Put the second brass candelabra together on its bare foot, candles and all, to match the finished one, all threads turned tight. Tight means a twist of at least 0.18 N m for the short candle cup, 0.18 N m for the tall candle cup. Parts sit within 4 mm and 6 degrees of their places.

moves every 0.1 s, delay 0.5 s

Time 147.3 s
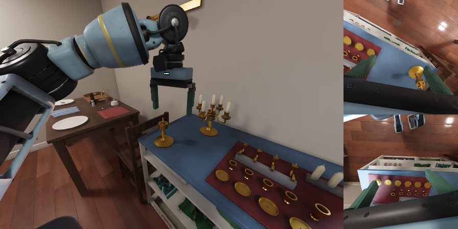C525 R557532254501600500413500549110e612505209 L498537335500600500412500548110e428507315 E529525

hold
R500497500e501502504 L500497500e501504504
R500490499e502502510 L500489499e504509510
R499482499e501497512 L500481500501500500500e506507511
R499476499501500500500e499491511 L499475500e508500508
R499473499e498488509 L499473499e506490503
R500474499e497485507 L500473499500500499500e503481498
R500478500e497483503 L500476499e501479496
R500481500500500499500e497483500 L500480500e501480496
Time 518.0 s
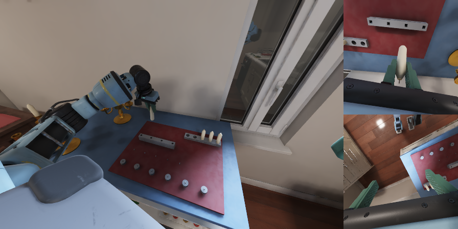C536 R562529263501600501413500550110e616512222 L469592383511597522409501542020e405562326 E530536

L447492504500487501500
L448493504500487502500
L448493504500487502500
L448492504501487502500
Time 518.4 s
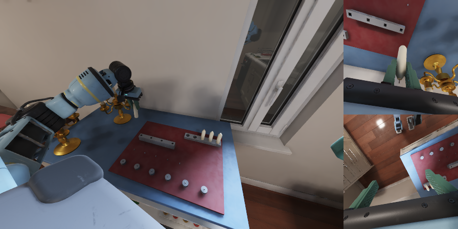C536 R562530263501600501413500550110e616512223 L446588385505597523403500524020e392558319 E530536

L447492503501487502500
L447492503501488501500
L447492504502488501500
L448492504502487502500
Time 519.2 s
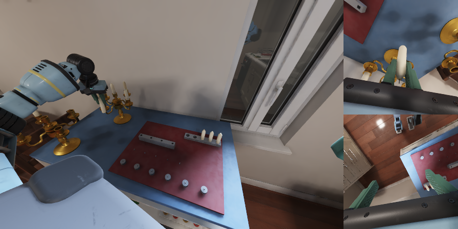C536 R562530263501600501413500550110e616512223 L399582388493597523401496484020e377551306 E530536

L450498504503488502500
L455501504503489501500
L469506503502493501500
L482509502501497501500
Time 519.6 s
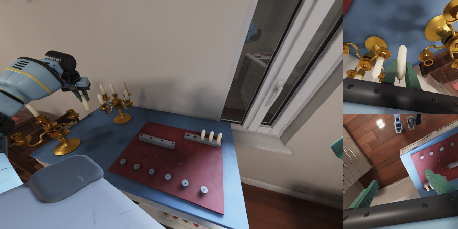C536 R562530263501600501413500550110e616512222 L375579389486596524407496464020e374549303 E530536

L492506501500499501500
L498502500
hold
hold
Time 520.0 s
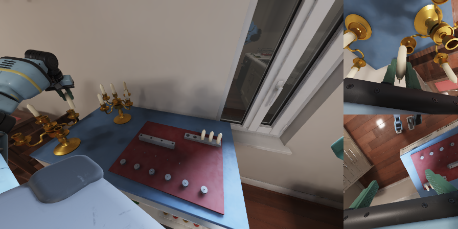C536 R562530263501600501413500550110e616512223 L354578391481595525415496448020e375548304 E530536

hold
L501501500
L502503499501500500500
L501505498
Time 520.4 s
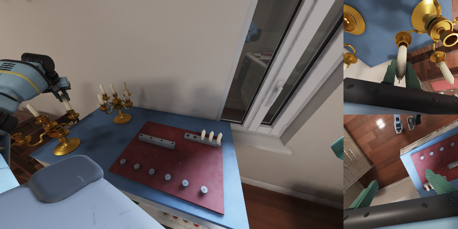C536 R562530263501600501413500550110e616512222 L349580391479595525416496446020e376549304 E530536

L500505499
L499505500
L500505500
L500505499
L500505499
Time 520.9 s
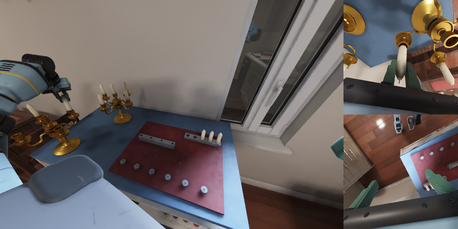C536 R562530263501600501413500550110e616512222 L349581390479594526416496446020e375549303 E530536

L500505499
L499504499
L499505499
L499505499
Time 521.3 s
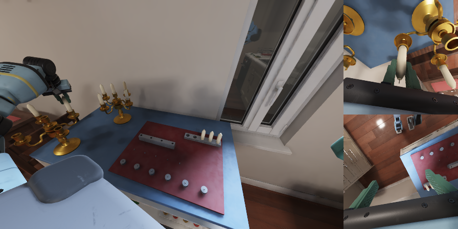C536 R562530263501600501413500550110e616512222 L349583390479594526416496446020e374548302 E530536

L500505499
L500505499
L499505499
L499505498
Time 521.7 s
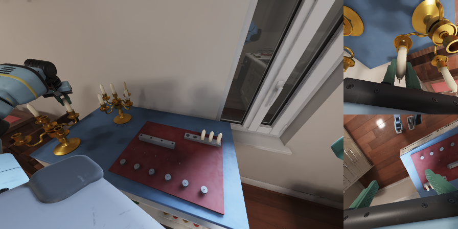C536 R562530263501600501413500550110e616512222 L349585390479594526416496446020e373548301 E530536

hold
hold
hold
L500500500500500500500
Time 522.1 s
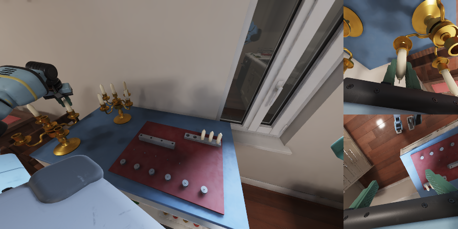C536 R562530263501600501413500550110e616512222 L349588390479594526416497446020e373548300 E530536

hold
hold
hold
L499500500500500500513
hold
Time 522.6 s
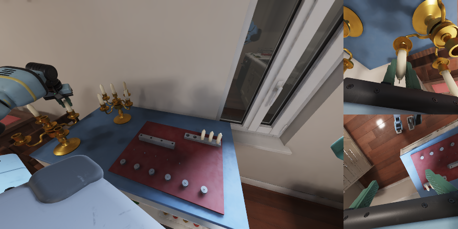C536 R562530263501600501413500550110e616512222 L348588390479594527416497446020e372548300 E530536

L500500500
hold
L500496500499500500500
L499486499
L501476499
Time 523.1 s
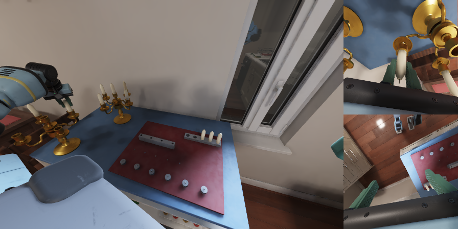C536 R562530263501600501413500550110e616512223 L348588390479594527416497446029e372548300 E530536

L503469499
L511469499499501500500
L526478498498506500500
L540489498497510500500
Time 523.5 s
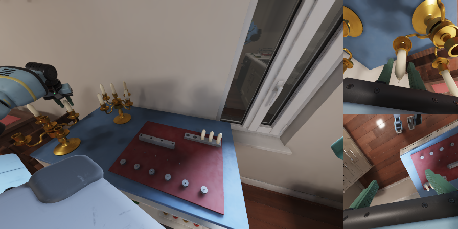C536 R562530263501600501413500550110e616512223 L348587390479594527416497446033e372548300 E530536

L549498496497510500500
L554505495497510500500
L554510495497513499500
L555512496497515499500
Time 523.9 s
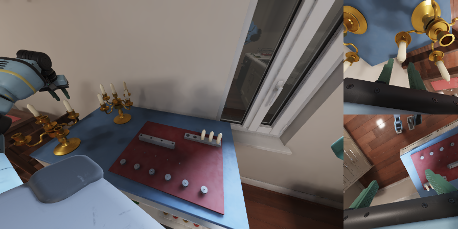C536 R562530263501600501413500550110e616512223 L350575389480594526416497446033e375548303 E530536

L555513496497514499500
L555513496497513498500
L554513496497513498500
L554513496498513499500
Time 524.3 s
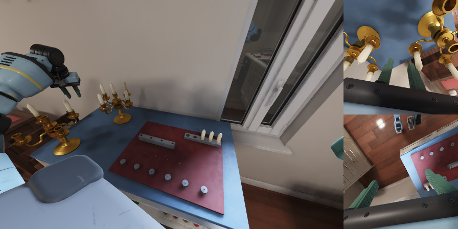C536 R562530263501600501413500550110e616512223 L371573388483595525409494460033e374548302 E530536

L554513496498513499500e512508512
L553513496498513498500
L553513496499512498500
L554514496499512499500
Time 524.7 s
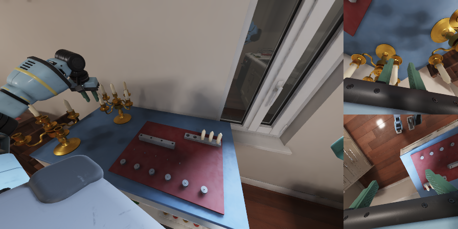C536 R562530263501600501413500550110e616512223 L395579386490596524402494480033e376550304 E530536

L554513496499513499500
L554513496499513499500
L553513496500513499500
L553512496500513498500
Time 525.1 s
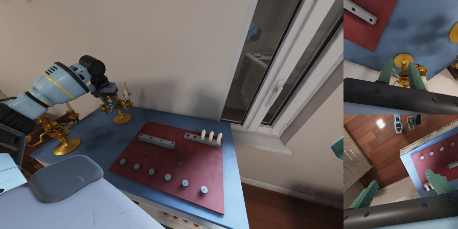C536 R562530263501600501413500550110e616512223 L418584385496597523400496500033e381554310 E530536

L554512496500513498500
L554513496500513498500
L554513496500512498500e532508513
L553513496501512499500
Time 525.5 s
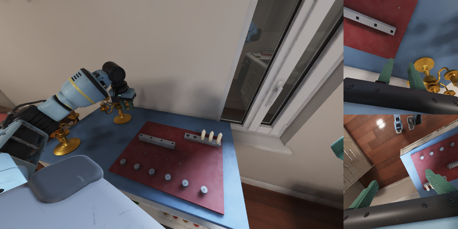C536 R562530263501600501413500550110e616512223 L442590383501598522402497519033e391561318 E530536

L553512496501513499500
L554512496501513498500
L554512496502513498500
L554513496502513498500
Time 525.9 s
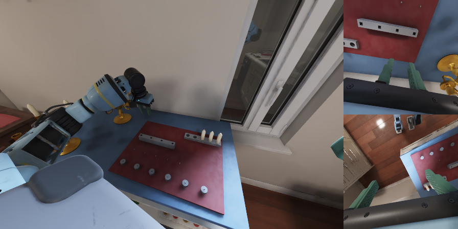C536 R562530263501600501413500550110e616512223 L466596381508598521408500538033e405567324 E530536

L554513496502512498500
L554512496502512498500
L554512496502513498500
L553513496502513498500e541499499
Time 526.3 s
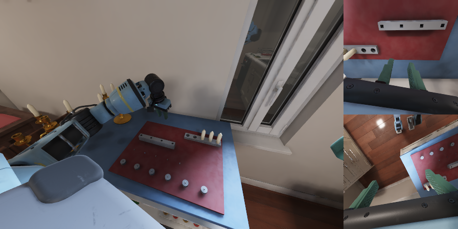C536 R562530263501600501413500550110e616512223 L490601380514597519416501555033e420570329 E530536

L553512496502512498500
L552513496503512498500
L547516496503512498500
L537518498502509498500
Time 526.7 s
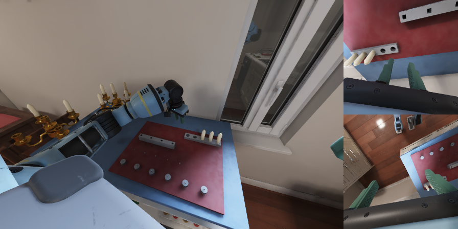C536 R562530263501600501413500550110e616512223 L514607378520596519428501570033e438573331 E530536

L522520499502505498500
L510517500
L503509500
L500502500
